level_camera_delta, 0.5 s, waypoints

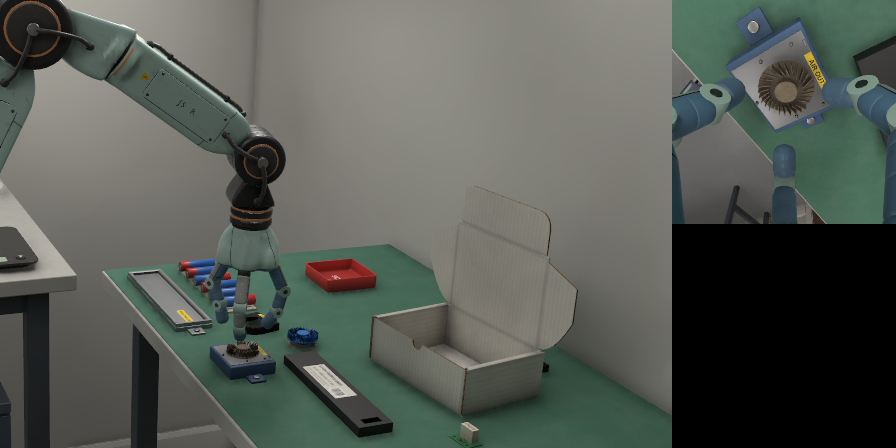R -93 613 1528, -2 100 1, 84 2 -55, 58, tips 0 -37 147, 32 18 146, -31 18 146. Base. Camera 683, 2 29 96, 100 -7 0

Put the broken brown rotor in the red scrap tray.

R500515500499500499489t500506498i493496498m507496498 B500500500
